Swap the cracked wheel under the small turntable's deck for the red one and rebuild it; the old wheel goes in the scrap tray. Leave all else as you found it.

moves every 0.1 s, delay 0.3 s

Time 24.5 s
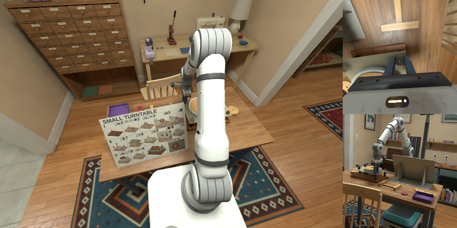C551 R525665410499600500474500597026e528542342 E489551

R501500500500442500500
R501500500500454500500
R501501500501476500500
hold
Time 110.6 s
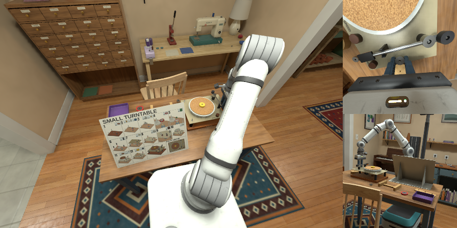C551 R592664403500600500496500600024e562546339 E489551

hold
hold
R500501499500504500500
R500501499500524500500
R500500500500546500500
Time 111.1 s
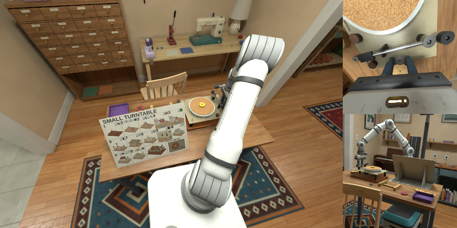C551 R592664403500600500495500600035e562546339 E489551

R500500500500557500500
R500501500500559500500
R500501500500559500500
R500501500500559500500
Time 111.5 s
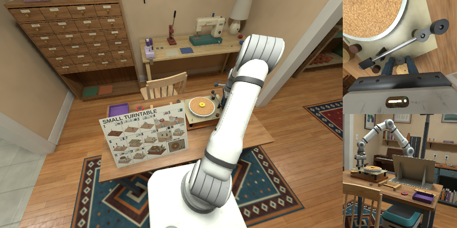C551 R592664403500600500538500592035e562545339 E489551

R500501500500559500500
R500501500500559500500
R500501500500560500500
R500501500500560500500
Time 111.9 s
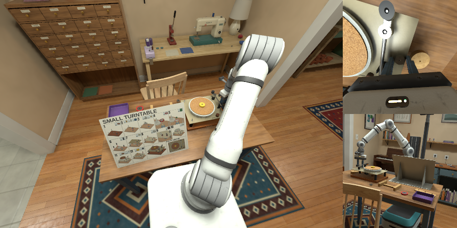C551 R592664403500600500595500532035e562545339 E489551

R500501500500559500500
R500501500501559500500
R500501500501559500500
R500501499500559500500
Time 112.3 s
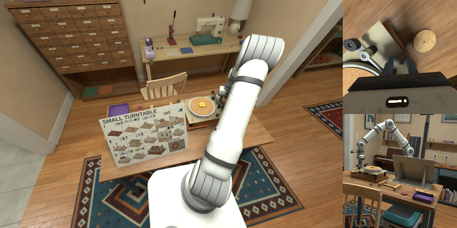C551 R592664403500600499586500449035e562546339 E489551

R500501500500559501500
R500501500500559500500
R500501500500559500500
R500501500501559500500
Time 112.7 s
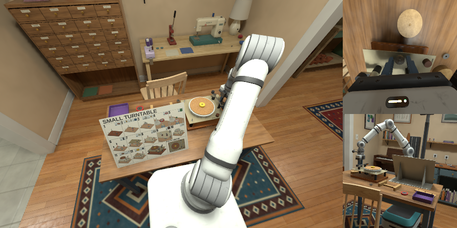C551 R592664402500600499518499402035e562545339 E489551

R500501500501560500500
R500501500500560500500
R500501500500559500500
R500501500500555500482
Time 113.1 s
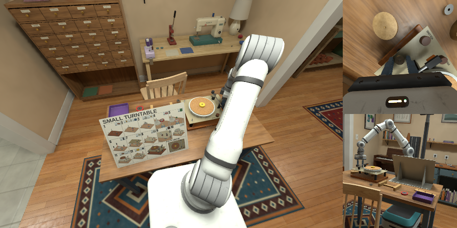C551 R592664403500600500438500422035e562545339 E489551

R500500499500535500500
R500500500500514500500
R500501500
hold
